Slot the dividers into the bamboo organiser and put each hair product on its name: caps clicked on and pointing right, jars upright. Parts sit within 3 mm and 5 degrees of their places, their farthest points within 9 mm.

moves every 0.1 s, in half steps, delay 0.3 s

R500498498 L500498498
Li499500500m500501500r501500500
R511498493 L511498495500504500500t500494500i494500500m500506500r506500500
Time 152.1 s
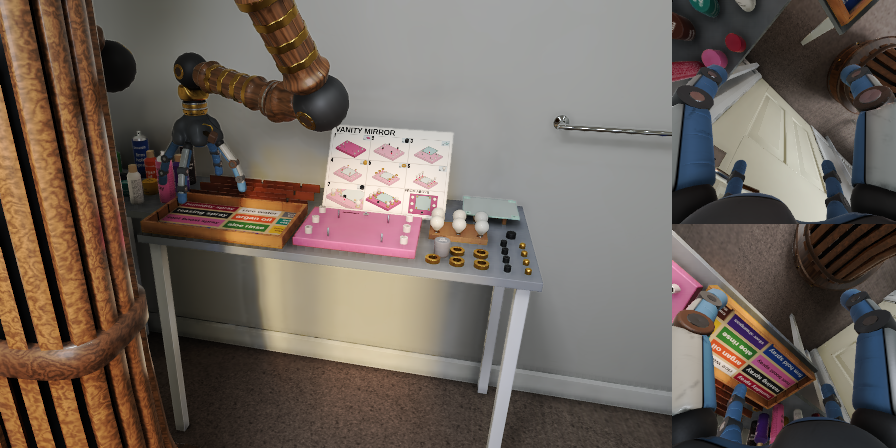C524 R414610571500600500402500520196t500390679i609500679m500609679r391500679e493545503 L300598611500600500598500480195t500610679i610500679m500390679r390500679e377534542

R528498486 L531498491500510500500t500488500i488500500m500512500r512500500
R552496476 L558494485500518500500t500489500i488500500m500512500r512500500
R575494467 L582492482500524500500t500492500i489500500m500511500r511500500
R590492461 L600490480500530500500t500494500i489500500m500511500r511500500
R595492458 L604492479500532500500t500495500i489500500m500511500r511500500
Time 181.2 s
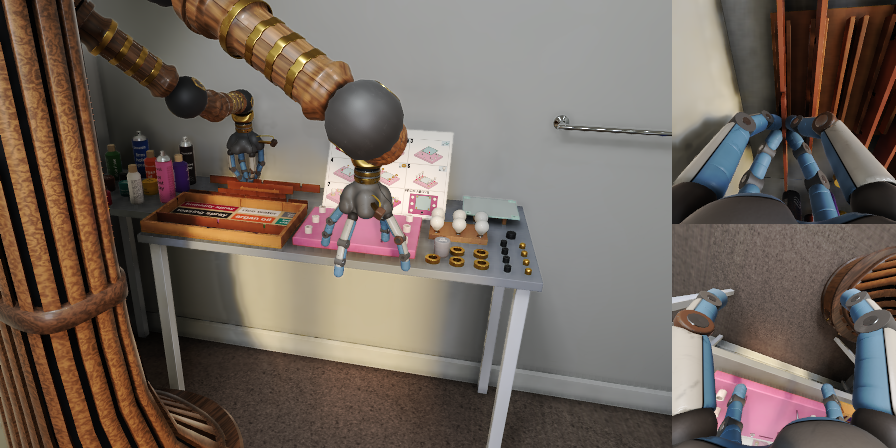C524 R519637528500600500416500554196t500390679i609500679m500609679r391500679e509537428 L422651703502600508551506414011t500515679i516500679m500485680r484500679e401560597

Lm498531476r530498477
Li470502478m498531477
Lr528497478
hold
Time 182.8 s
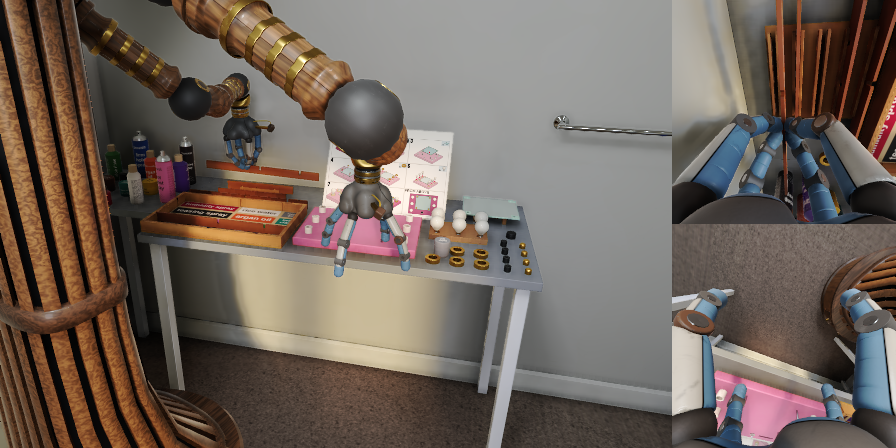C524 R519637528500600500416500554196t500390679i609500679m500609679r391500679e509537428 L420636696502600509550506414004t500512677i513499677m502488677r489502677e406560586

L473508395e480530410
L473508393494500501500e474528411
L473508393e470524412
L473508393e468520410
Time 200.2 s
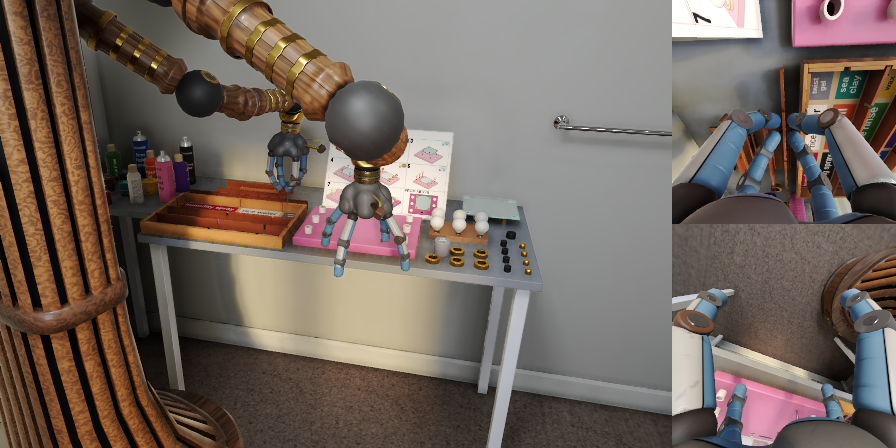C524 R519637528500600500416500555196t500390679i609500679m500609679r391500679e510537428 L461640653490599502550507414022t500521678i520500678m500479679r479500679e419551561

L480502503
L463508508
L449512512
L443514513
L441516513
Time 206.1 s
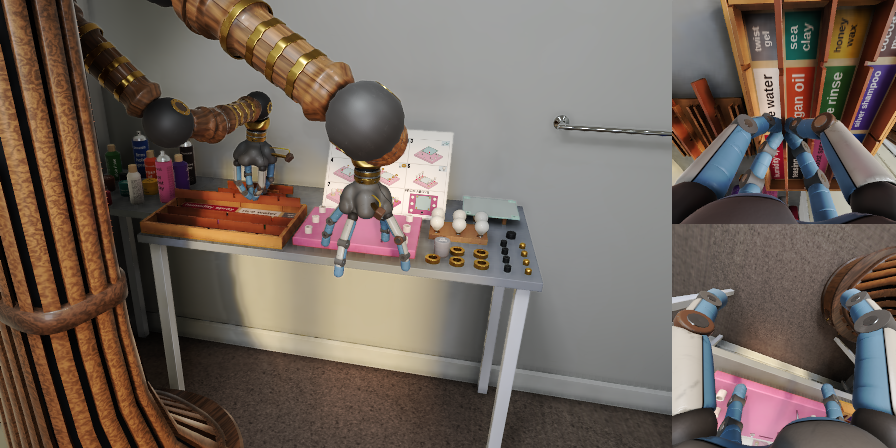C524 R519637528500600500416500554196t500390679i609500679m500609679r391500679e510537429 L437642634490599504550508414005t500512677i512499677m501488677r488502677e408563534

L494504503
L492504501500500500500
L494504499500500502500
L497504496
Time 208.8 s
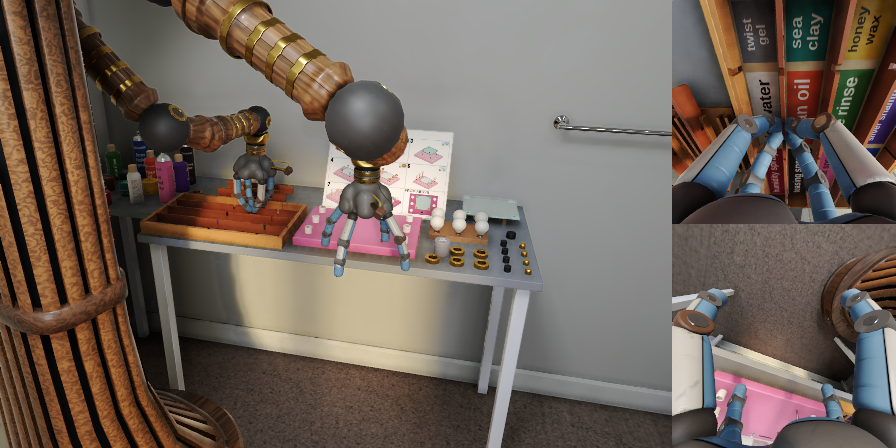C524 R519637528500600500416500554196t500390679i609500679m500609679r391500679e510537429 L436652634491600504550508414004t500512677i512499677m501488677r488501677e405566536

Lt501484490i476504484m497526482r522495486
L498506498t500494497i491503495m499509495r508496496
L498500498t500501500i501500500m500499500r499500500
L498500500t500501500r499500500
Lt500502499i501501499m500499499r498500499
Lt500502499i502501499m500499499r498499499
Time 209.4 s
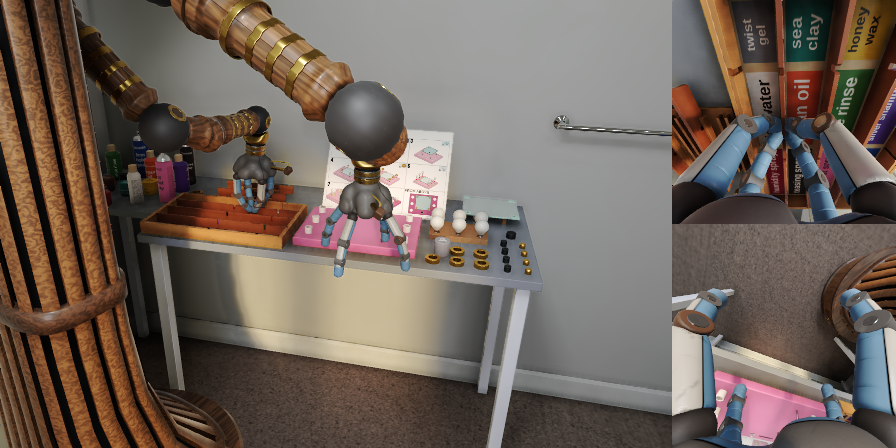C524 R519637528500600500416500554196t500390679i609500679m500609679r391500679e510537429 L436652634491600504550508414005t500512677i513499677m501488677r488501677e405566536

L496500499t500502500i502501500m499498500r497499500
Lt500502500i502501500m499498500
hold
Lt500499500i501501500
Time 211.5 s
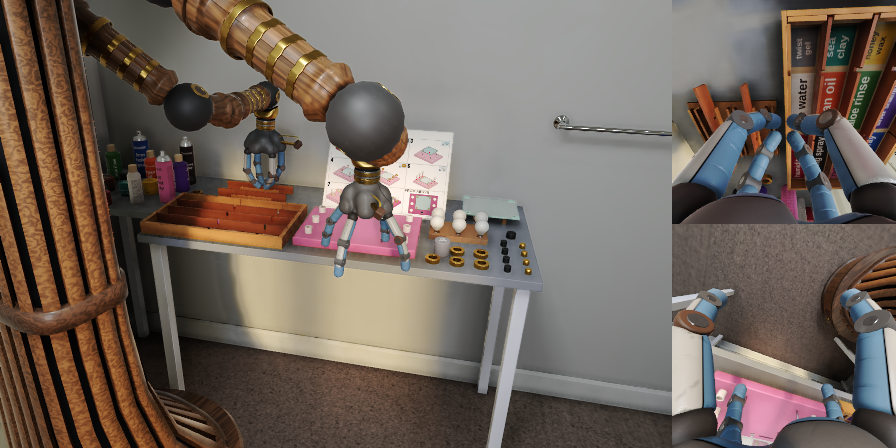C524 R519637528500600500416500554196t500390679i609500679m500609679r391500679e510537429 L444637649493600501550505414019t500519678i519500678m500481678r481500678e415557550

L512520524501500496500
L503516508
hold
hold
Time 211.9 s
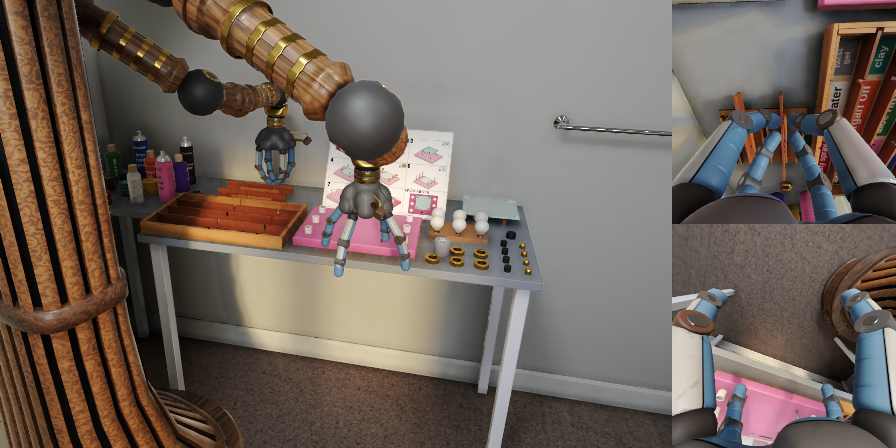C524 R519637528500600500416500554196t500390679i609500679m500609679r391500679e510537428 L451640665496600500551502414020t500520679i520500678m500480679r480500679e418552568

hold
hold
hold
L498498498
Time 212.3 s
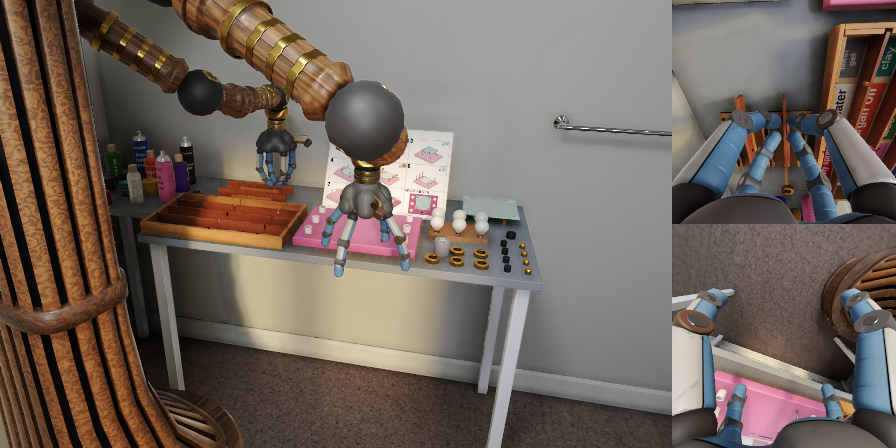C524 R519637528500600500416500554196t500390679i609500679m500609679r391500679e510537428 L452641666496600500551502414020t500520679i520500678m500480679r480500679e418552570

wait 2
L496516499
L494532499
L494536499
L496532499
L496528499
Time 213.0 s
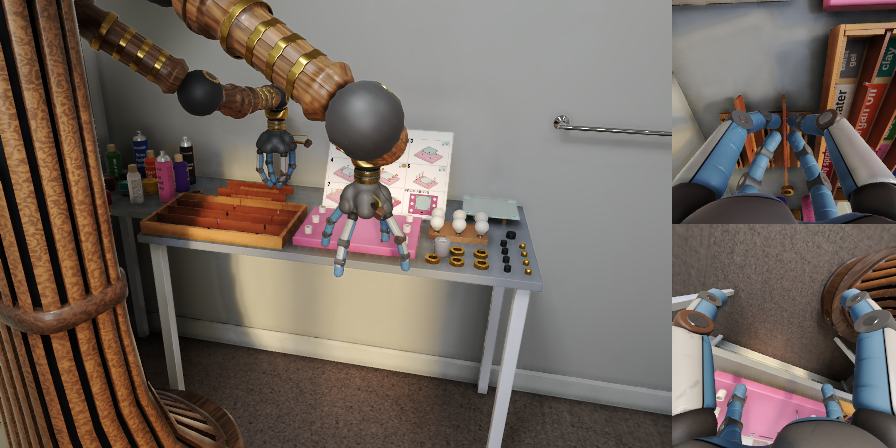C524 R519637528500600500416500554196t500390679i609500679m500609679r391500679e510537428 L452643666496600500551502414020t500520679i520500678m500480679r480500679e417553570

L496524501
L496514501
hold
hold
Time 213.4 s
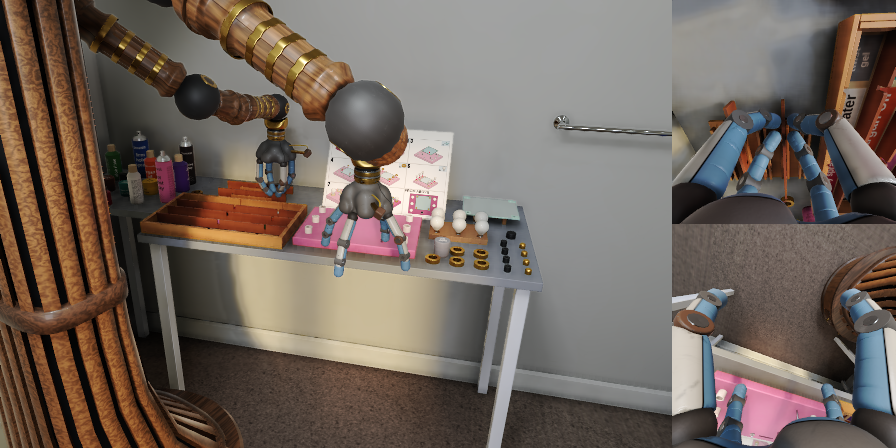C524 R519637528500600500416500554196t500390679i609500679m500609679r391500679e510537428 L451650666496600500551502414020t500520679i520500678m500480679r480500679e415556571

Lt500497500i498500500m500502500r503500500
Lt500495500i496500500m500505500r505500500
Lt500494500r505500500
Lt500494500i495500500m500505500r506500500
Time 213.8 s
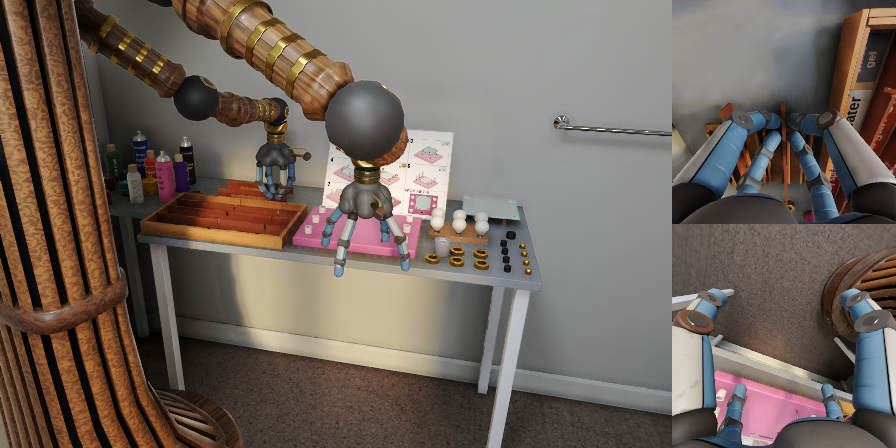C524 R519637528500600500416500554196t500390679i609500679m500609679r391500679e510537428 L451652666496600500551502414020t500520679i520500678m500480679r480500679e414556572

Lt500499500i500501500m500505500r506500500
Lt500495497i494501496m500507496r507500496
Lt500486491i480501488m500520487r519500487
Lt500477485i468500478m499530477r530499477
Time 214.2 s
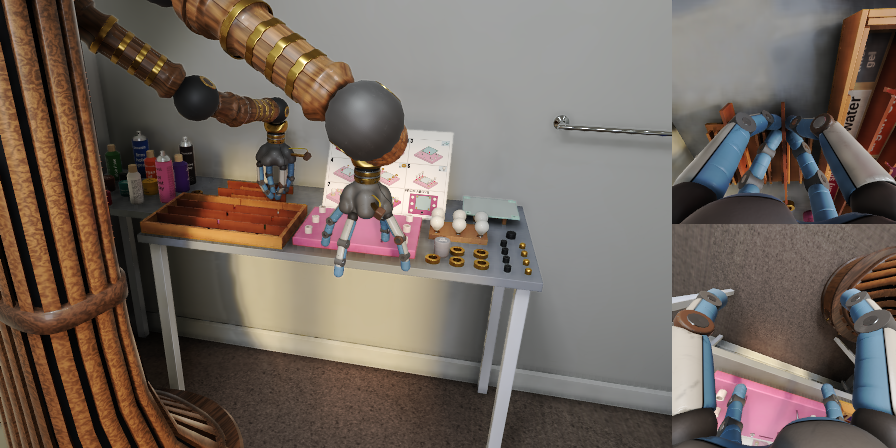C524 R519637528500600500416500554196t500390679i609500679m500609679r391500679e510537428 L451652666496600500551502414011t500514680i516499679m500484680r485500680e414556572

Lt500476484i467501477m498532476r532498476
Li469502477r530498477
Lt500478485i470503478
hold
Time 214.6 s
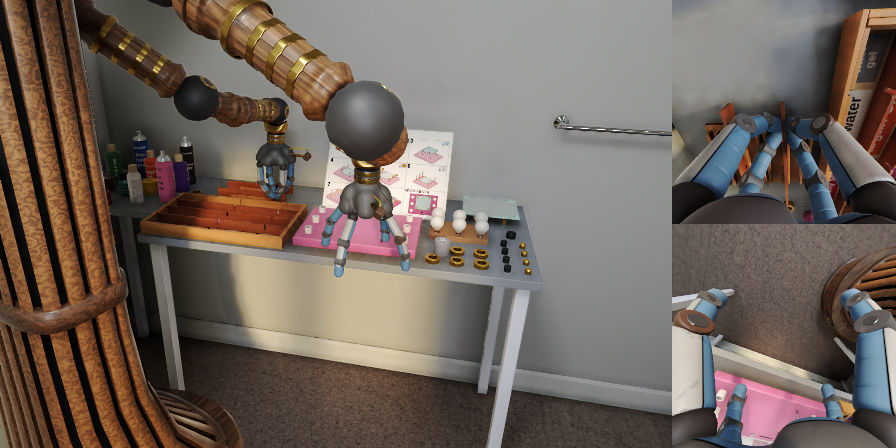C524 R519637528500600500416500554196t500390679i609500679m500609679r391500679e510537429 L451652666496600500551502414005t500512678i513499677m502488677r488501677e414556572

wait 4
L498478498500502500500i470504478m497531477r530497478
L497460496500504500500
L498456488500514500500
L496464476500526500500e506498473
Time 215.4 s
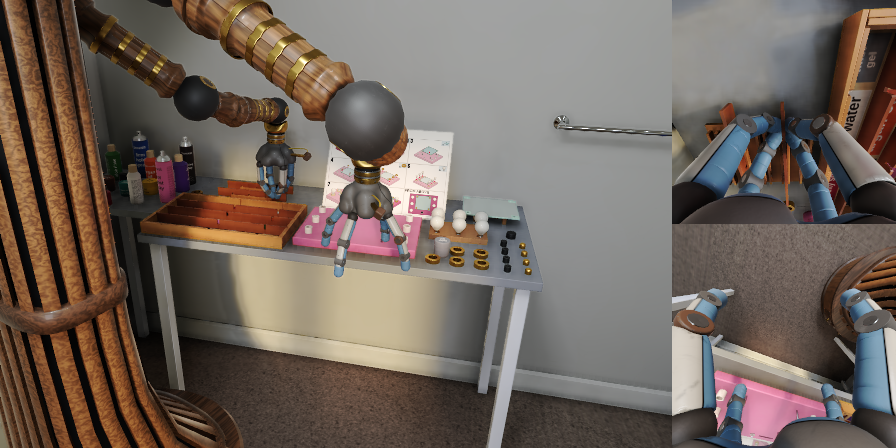C524 R519637528500600500416500554196t500390679i609500679m500609679r391500679e510537428 L451652666496600500550502414004t500511678i513498677m502488677r489501677e414556572

L496474460500532498500e501506457
L494482446498534498500t501478485i470505478m496531477r530496478
L492490438500536500500
L494494436500536500500
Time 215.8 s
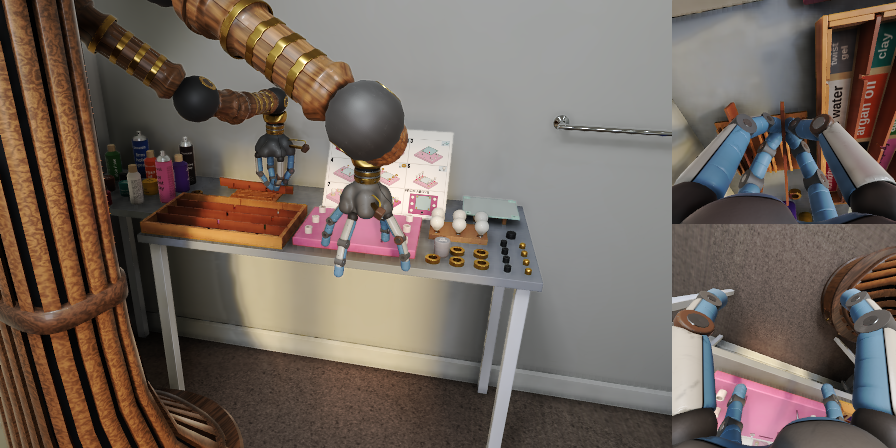C524 R519637528500600500416500554196t500390679i609500679m500609679r391500679e510537428 L451643662497600501538502407004t500511678i513498677m502488677r489501677e416556566

L496494434498536500500
L494496434498536500500
L494496434500536500500t501478485i470506478e475520447
L493496432500536500500
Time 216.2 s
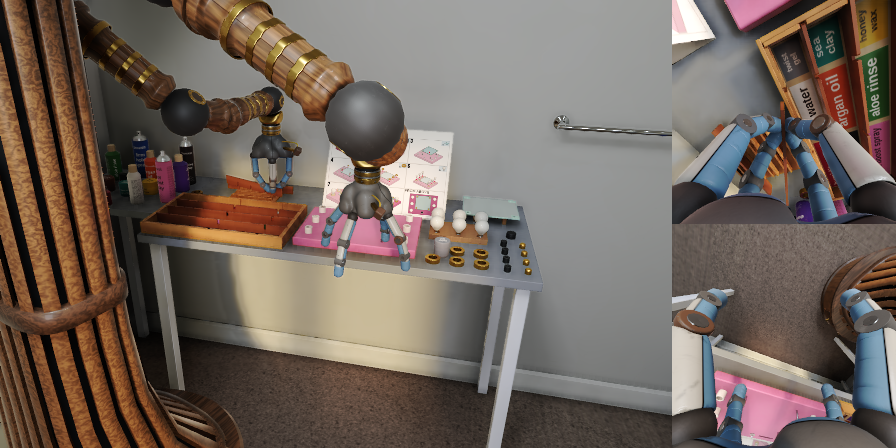C524 R519637528500600500416500554196t500390679i609500679m500609679r391500679e510537429 L450641650499600502514502401004t500511678i513498677m502488677r489501677e412561553

L495496432498536500500
L493496432498536500500
L494496434500536500500t501478485i470507478m495531477r529495478
L496496434500536500500
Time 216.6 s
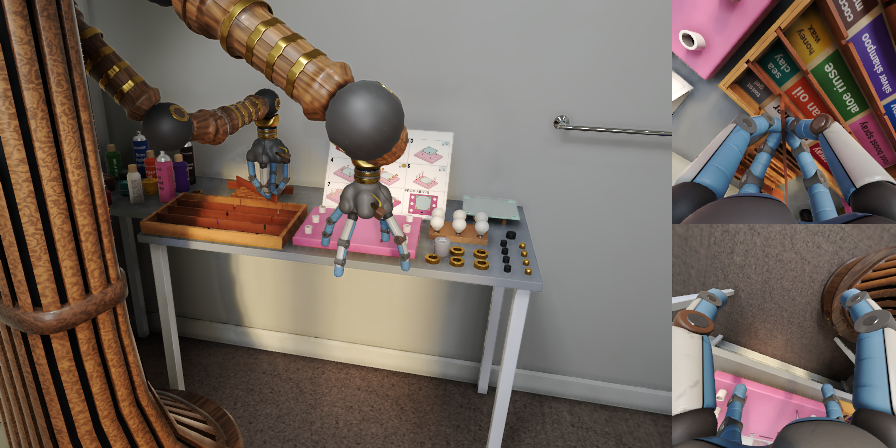C524 R519637528500600500416500554196t500390679i609500679m500609679r391500679e510537429 L450640636500600502486502401004t500511678i513498677m502488677r489501677e405567539

L494496434498536500500e465518461
L493496432498536500500e464516461
L495496432500534500500
L495496432500534500500t501478485i470508478r529494478
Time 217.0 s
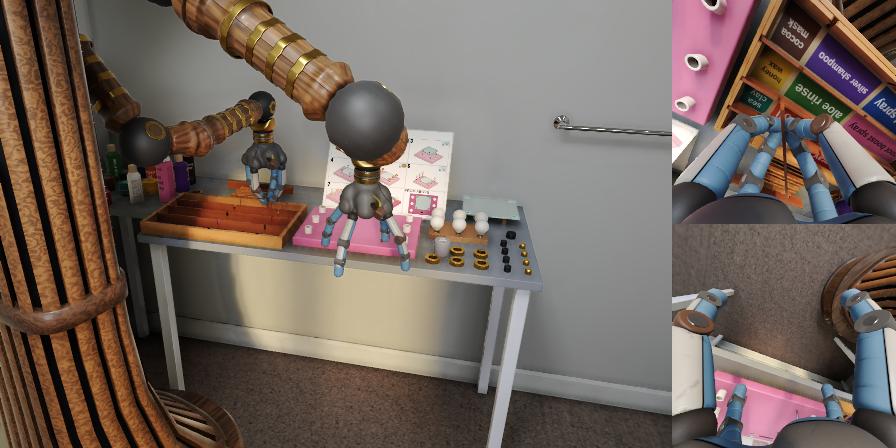C524 R519637528500600500416500554196t500390679i609500679m500609679r391500679e510537429 L449640619501600503456503410004t500511678i513499677m501488677r489501677e396573529

L494496434500536500500t501478484
L494498436500536500500t501478484m494531477
L495500440498534500500t501478485
L496502450500532500500t501478485i470509478e472506478
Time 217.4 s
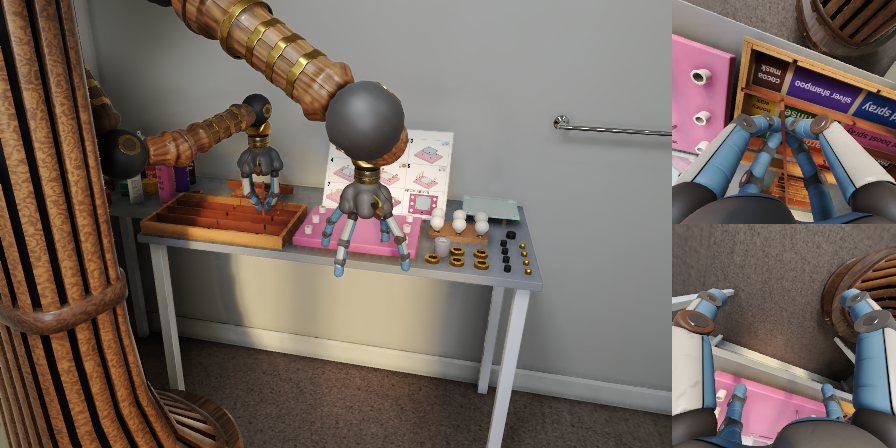C524 R519637528500600500416500554196t500390679i609500679m500609679r391500679e510537429 L448639606502600503436503423004t500512678i513499677m501488677r489501677e385577520

L499504470500524500500t501478485e517470453
L497508482500514500500t501478485e560434432
L496508486498508502500t501478485r529493478e558436442
L497502492500504502500t501478485e529468475
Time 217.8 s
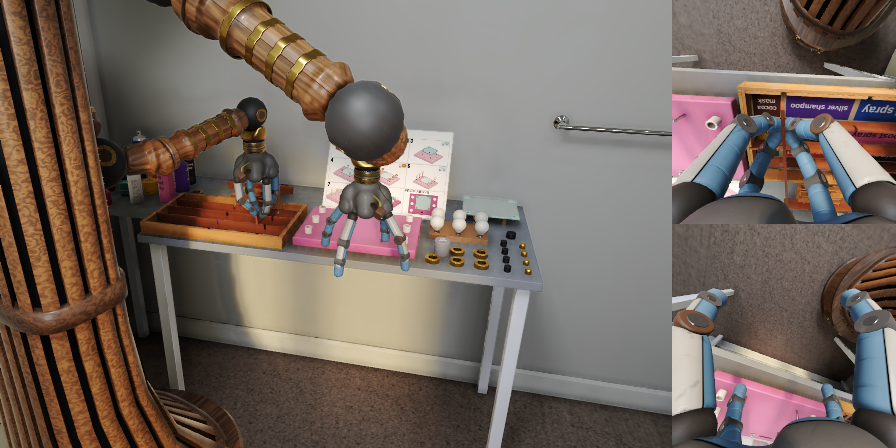C524 R519637528500600500416500554196t500390679i609500679m500609679r391500679e510537429 L448639592503600504417504445004t500511677i513499677m501488677r489501677e375581515

L496498501t501478485
Lt502478485
Lt502478485i470510478m493531477
Lt502478485
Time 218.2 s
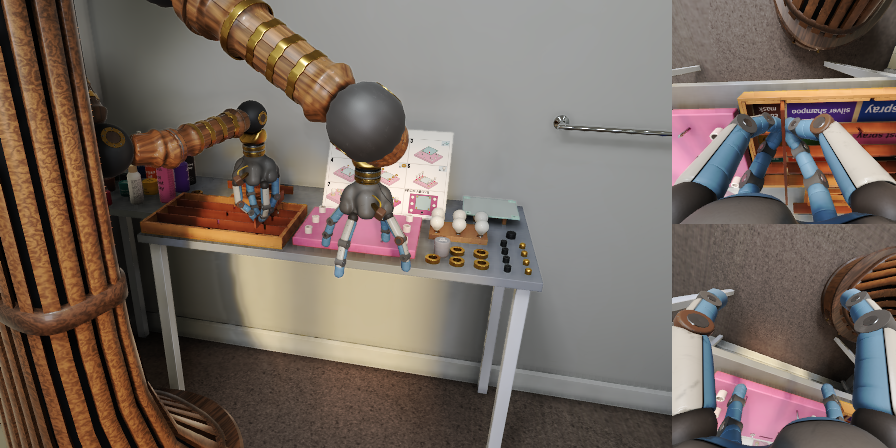C524 R519638528500600500416500555196t500390679i609500679m500609679r391500679e510537429 L448641590502600503414503450004t500511677i513499677m501488677r489501677e384571504

Lt502478485
Lt502478485
Lt502478485
Lt502478485
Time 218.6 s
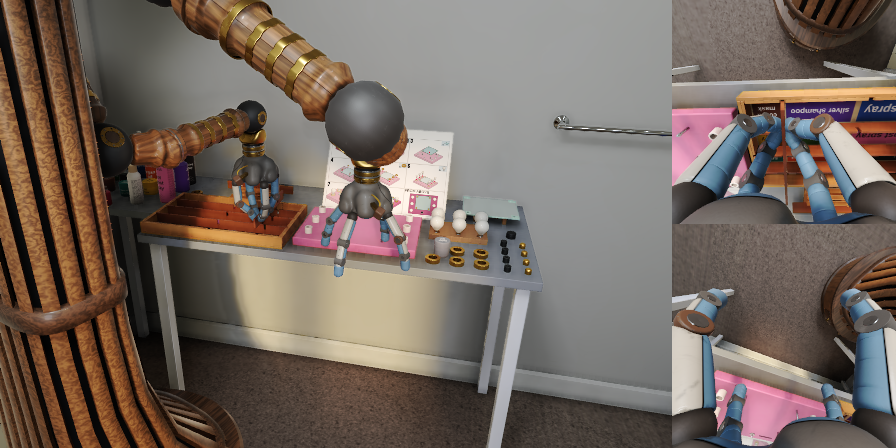C524 R519637528500600500416500554196t500390679i609500679m500609679r391500679e510537429 L447641590502600503414503450004t500511677i513499677m501488677r489501677e384571504

Lt502478485
Lt502478485
Lt502478485i470511478r529492479
Lt502478485
Lt502478485m492531477
Lt502478485i470511477r529492478
Lt502478485
Lt502478484
L498504502498500502500t502478485
L501510508497502505500t502478485i470512478
L503512508497502505500t502478485
L501510504t502478484i470512477r529491478
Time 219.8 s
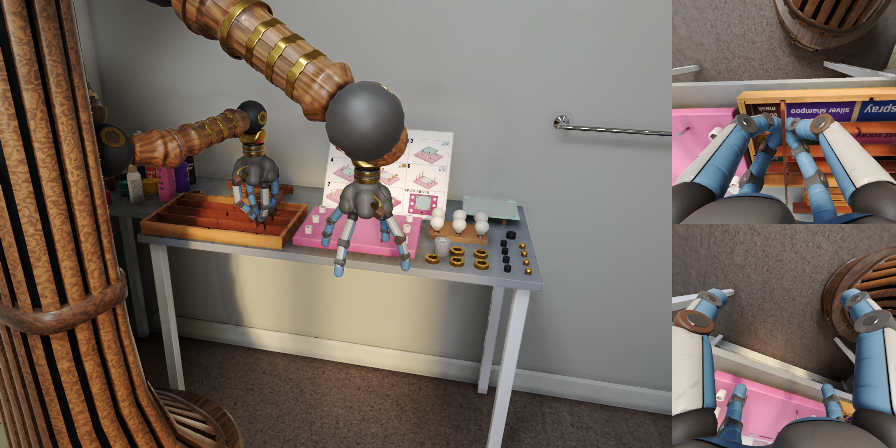C524 R519637528500600500416500554196t500390679i609500679m500609679r391500679e510537429 L447641590502600503414503450004t500511677i513499677m501488677r489501677e384571504

L496508501498500502500t502478484
L494508501498498500500t502478484
L496506503t502478485
L497504505t502478485m491531477
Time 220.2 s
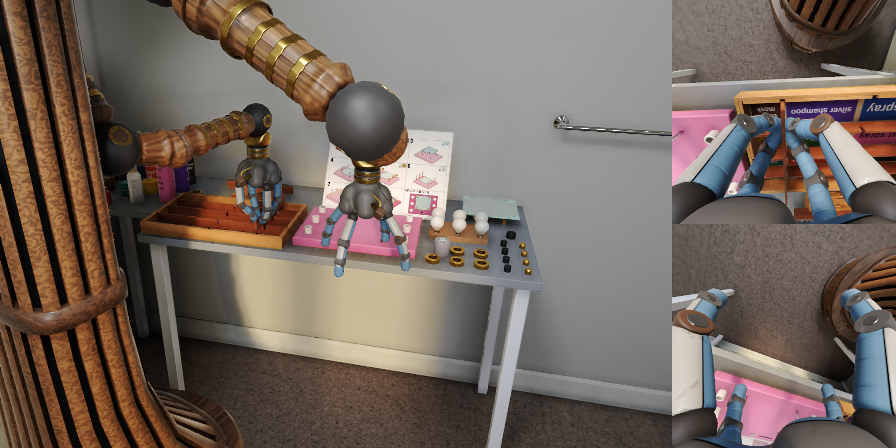C524 R519637528500600500416500554196t500390679i609500679m500609679r391500679e510537429 L448643591499600501413499450004t500512678i513499677m501488677r489501677e386571508

L497504505502500500500t502478485
L498504502504500499500t502478485
L500504498t502477485i470513478
L500504498502498500500t502477485
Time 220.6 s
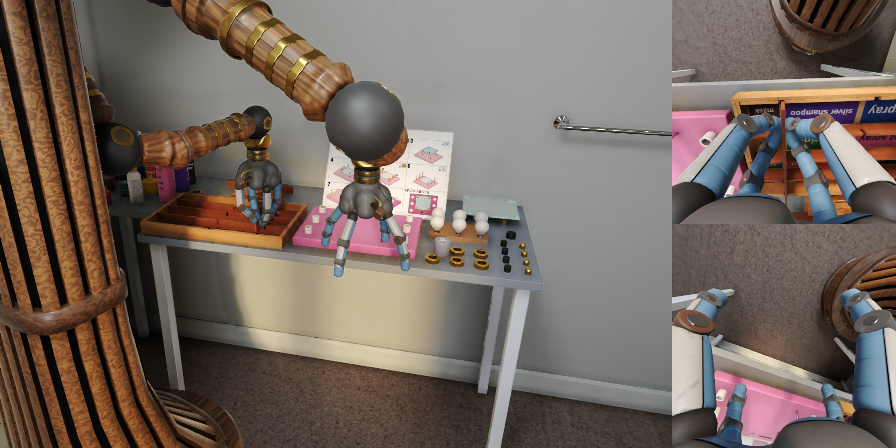C524 R519637528500600500416500554196t500390679i609500679m500609679r391500679e510537429 L448645592499600500414499449004t500512677i513499677m501488677r489501677e387571509

L500504498504498499500t502477484i470513477
L498504498504500499500t502477484
L496504501t502477484r529490478
Lt502477484
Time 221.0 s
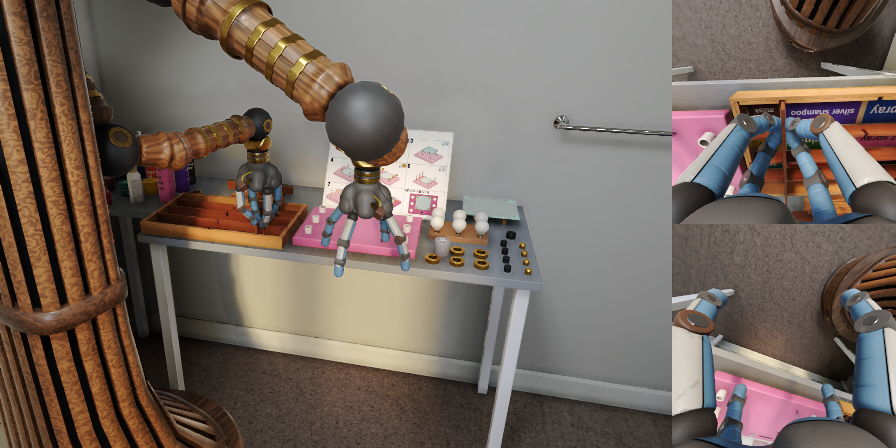C524 R519637528500600500416500554196t500390679i609500679m500609679r391500679e510537429 L448646592499600502414500449004t500512678i513499677m501488677r489501677e386572508

Lt503477484
Lt503477484
Lt503477484i470513477m490530477
Lt503477484
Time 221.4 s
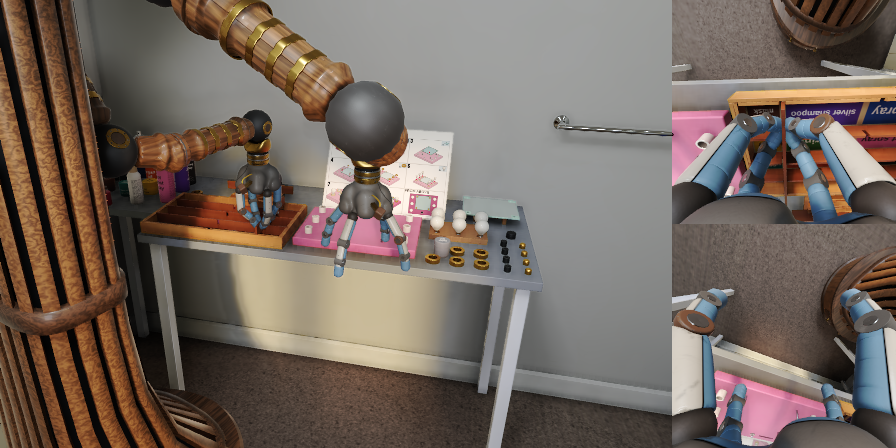C524 R519637528500600500416500554196t500390679i609500679m500609679r391500679e510537429 L448647592499600503414501449004t500512678i513499677m501488677r489501677e385572508

Lt503477484
Lt503477484i470514477
Lt503477484
Lt503477484
Lt503477484
L498506500t503477484
L498516500498500500500t503477484r529489479
L498524500496500501500t503477484
L498526500t503477484
L498526502496500501500t503477484m489530477
L498526502t503477484
L496524501496500501500i469500478m499530478r531499477
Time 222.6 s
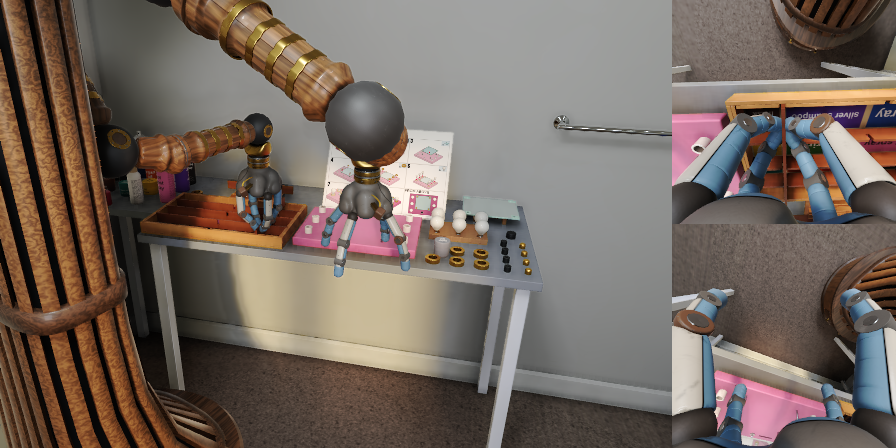C524 R519637528500600500416500554196t500390679i609500679m500609679r391500679e510537429 L448649592499600502414500449004t500512678i513500677m501488677r489501677e385573509

L496522501
hold
hold
L498518498t500479486i471501479m498529479r529498479
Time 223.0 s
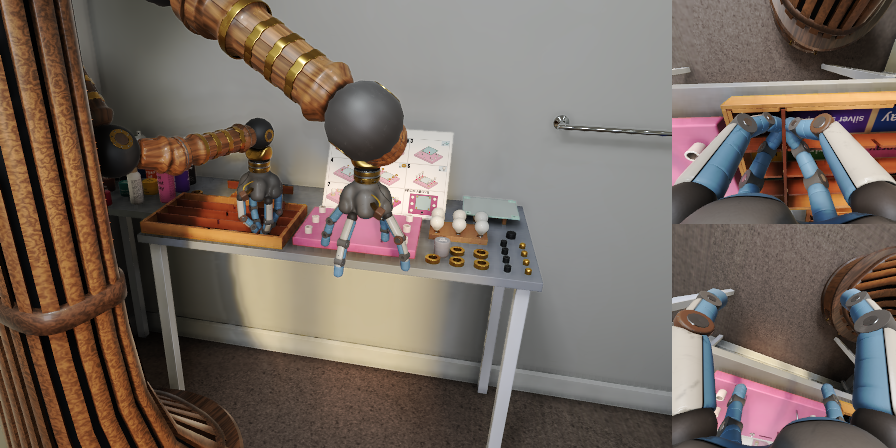C524 R519637528500600500416500555196t500390679i609500679m500609679r391500679e510537429 L448653592498600501414499449004t500512678i513499677m502489676r489501677e386573511

L498510498t500490494i485501491m499515491r515499491
L498502500t500501500i499500500m500501500r501500500
L498500500i501500500m500499500r499500500e506494497
L498498498t500501499i501500499r499500499
L496484499t500501499i501500499m499498499r498499499
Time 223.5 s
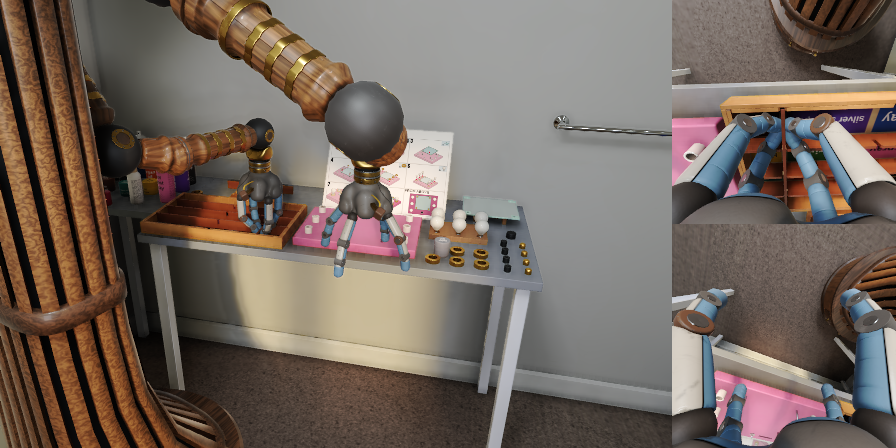C524 R519637528500600500416500554196t500390679i609500679m500609679r391500679e510537429 L448653592498600500414498449004t500512678i513498677m502488677r489502677e386573511

L496468501t500502499i502500499m499498499r498499499
L499460508
L503462520500500498500t500500501i504502502m498496502r499498502
L509474545t500498502m498495503r500498503
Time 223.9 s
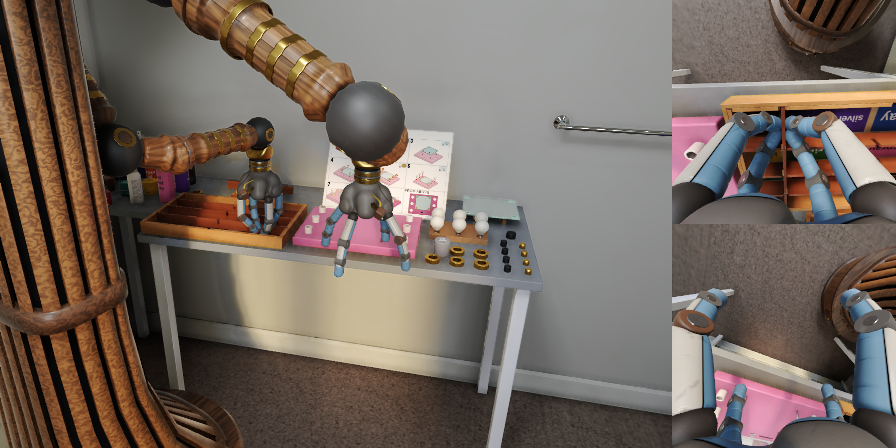C524 R519637528500600500416500554196t500390679i609500679m500609679r391500679e510537429 L448653592498600499414498449009t500515678i516498677m503486677r487503677e387572510

L514486565502500498500i504501502r501499502
L512494561t500496501m499498501r504500501
L507496541501500496500t500495500i501500500r506500500e525494529
L501504520t500494500r506500500
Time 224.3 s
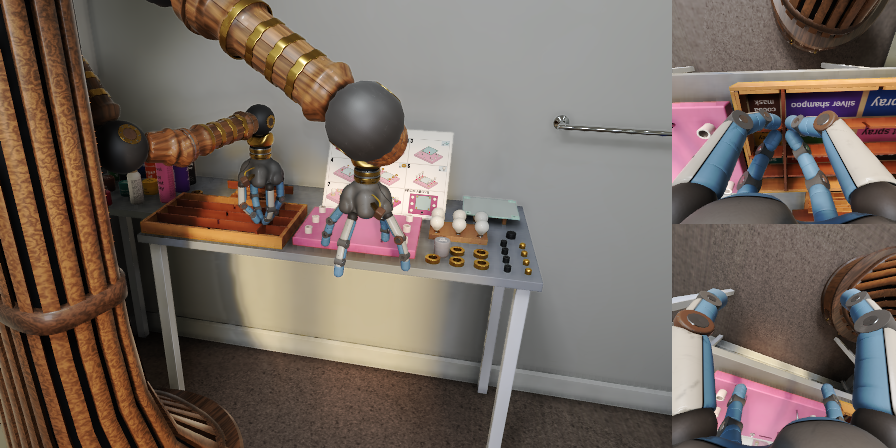C524 R519637528500600500416500554196t500390679i609500679m500609679r391500679e510537429 L450644598499600500414499449014t500516678i519500678m501482678r485500678e390571513

L499514504t500494499r507500499
L498518498t500496497i495500498m500506497r507501496
L498520498500500500500t500496499i498500500m500503500r506501498
L498520498i496500500m500504500
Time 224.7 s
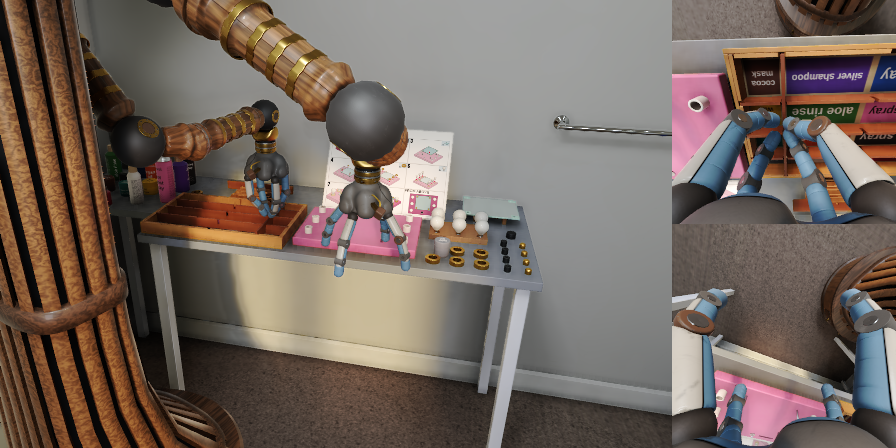C524 R519637528500600500416500554196t500390679i609500679m500609679r391500679e510537429 L452644608500600500414500449012t500512680i521500679m500480679r488500680e395570520

L498518500i497500501m500503501
L498520498i496500500m500505500r503501499
Lt500497498i495500500m500506500r502501499
Li495500500m499507499
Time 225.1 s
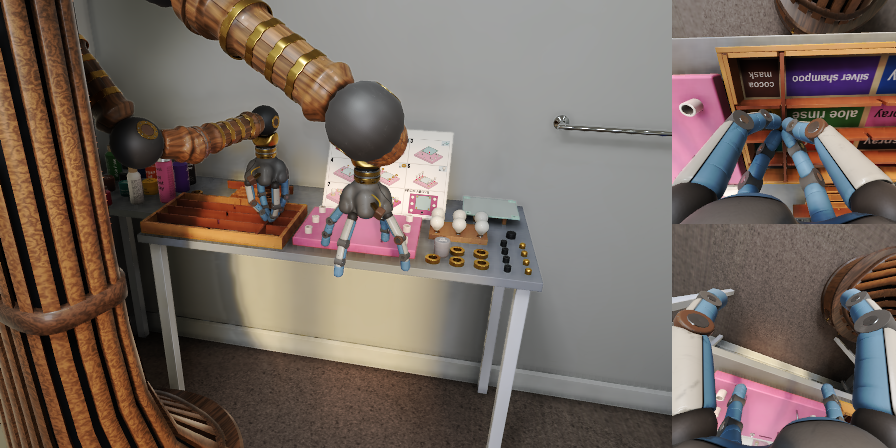C524 R519637528500600500416500554196t500390679i609500679m500609679r391500679e510537429 L452648608500600500414500449007t500509680i519500678m500483678r490498680e394571521

Lt500498498i495500500m499508498
Li494500499m499509498r501500500
L497522496t500498498i493500499
L497526496t500499498i496500498m499506497r500499499
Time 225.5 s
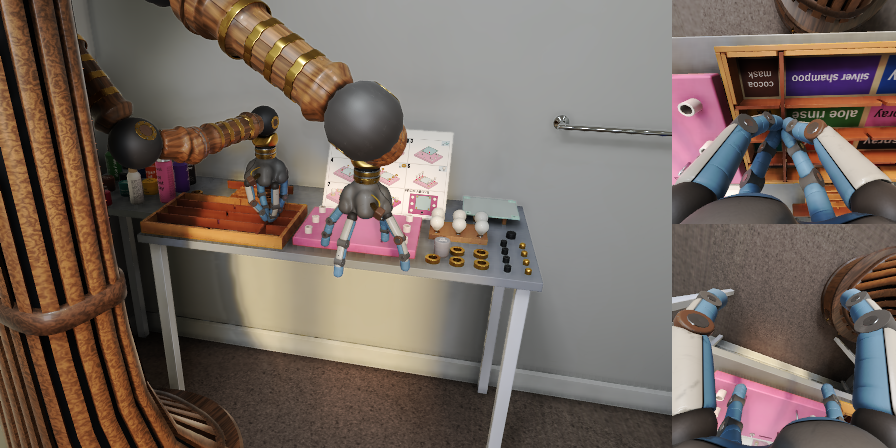C524 R519637528500600500416500554196t500390679i609500679m500609679r391500679e510537429 L452648608500600501414501449005t500509680i514500679m501485681r491498679e394571521

L497526496t500496497i493500496m499509495r503499498
Lt500496497m499509494
L499524496i493500496
Lt500497498m499508495r502498499
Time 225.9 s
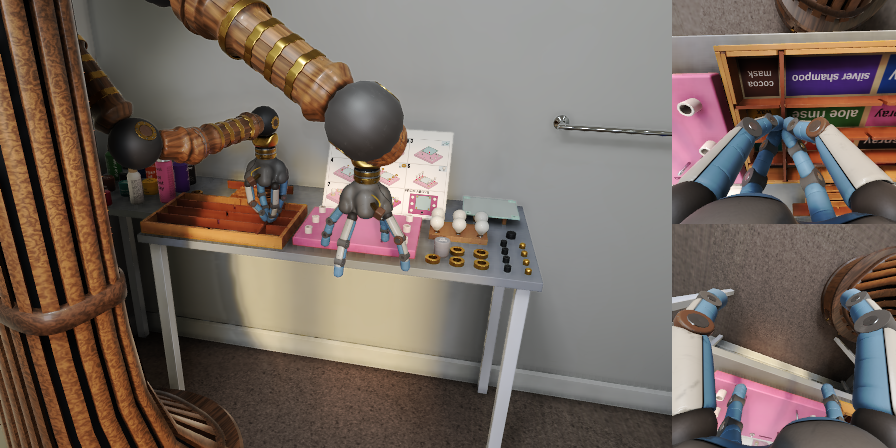C524 R519637528500600500416500554196t500390679i609500679m500609679r391500679e510537429 L452648608500600502414501449004t500511680i512500681m502487682r491499678e394571521

L499522496t500497498
L497512496t500501499i496500497m499504497r498497500
L497504496t500507500i502500499m500497498r491497502
L497502496t500511500i506500499m500493498r487497502
Lt500510500i506500500m500493499r487498503
Lt500505500r489499504
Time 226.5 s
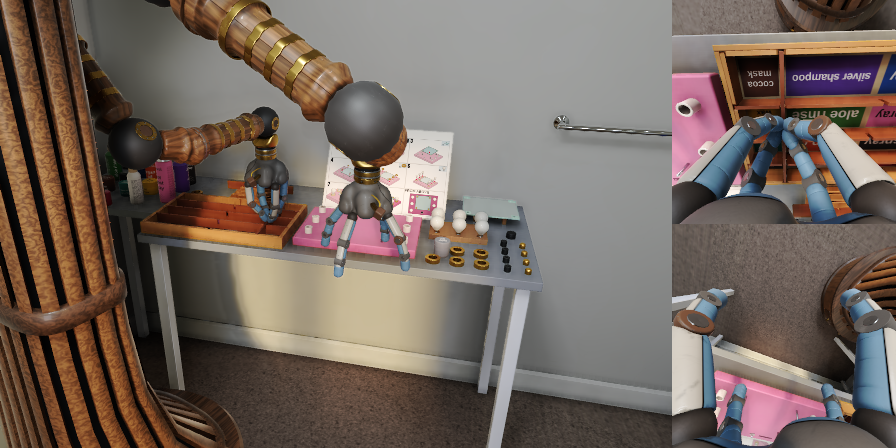C524 R519637528500600500416500554196t500390679i609500679m500609679r391500679e510537429 L452648608500600501414501449004t500511678i512500680m501488680r490499677e394572521

Lt500501500m499498501r491502504
Lt500499500r493503504
Lt500498500r493504504
Lr494505505
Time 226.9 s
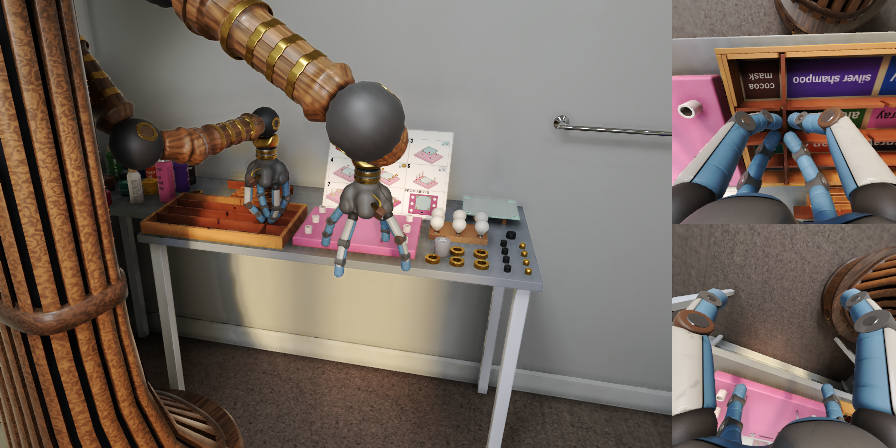C524 R519637528500600500416500555196t500390679i609500679m500609679r391500679e510537429 L452649607500600500414500449022t500522678i518500679m501481679r483496676e394572521

Lr494505505
Lr494506505
L496504499r493506504
Lt500499501
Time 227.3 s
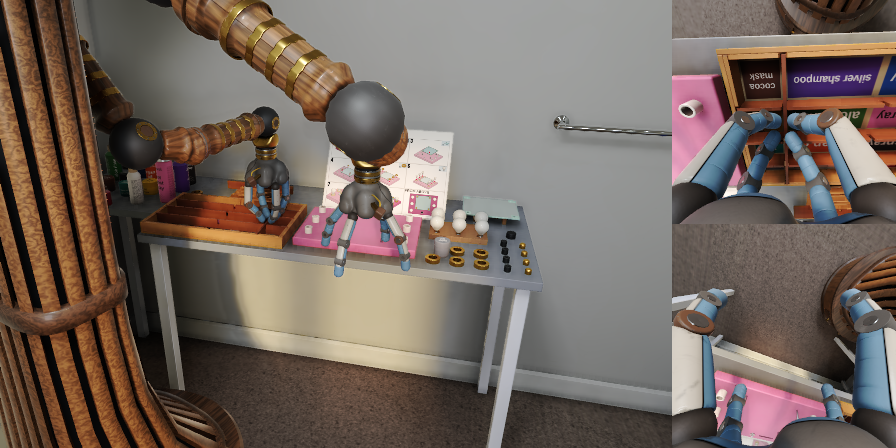C524 R519637528500600500416500554196t500390679i609500679m500609679r391500679e510537429 L452648608500600500414500449020t500520678i519500679m501480679r482498677e394572521

L496502499r493507504
L494488499498498500500
L495472505500492500500t500501500i502500500m500499500r497501500
L497470521500482500500r502496498e530478508
L496478541500472500500r503495497
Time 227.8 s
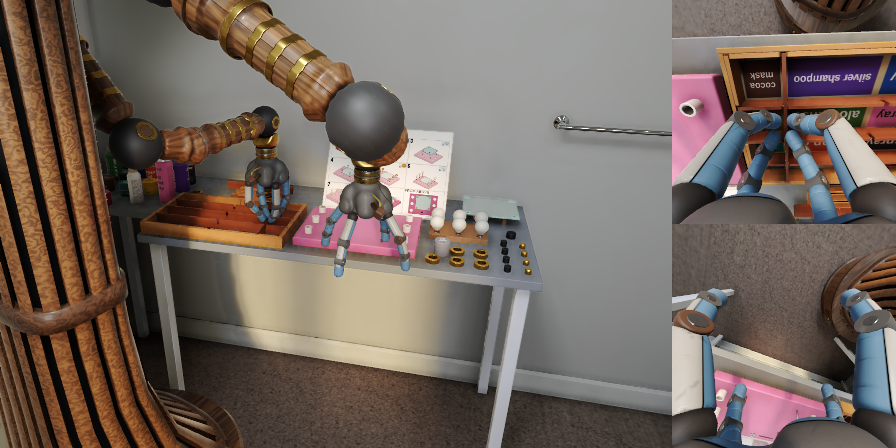C524 R519637528500600500416500554196t500390679i609500679m500609679r391500679e510537429 L452648608500600500414500449019t500520679i519500679m500480679r480502681e394572521

L495484556500466500500r502497498
L492490564500466500500
L492494566500464500500
L492494568500464500500
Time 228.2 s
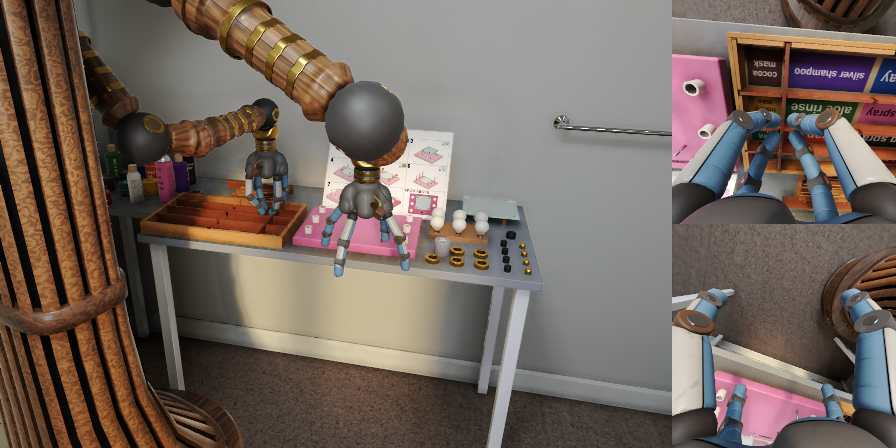C524 R519637528500600500416500554196t500390679i609500679m500609679r391500679e510537429 L452643612500600500421500438021t500520679i520500679m501480679r479501680e399568522

L492492566500466498500
L492492566500464498500e535474553
L492494568502464500500e535472555
L492494568502464500500e529474558
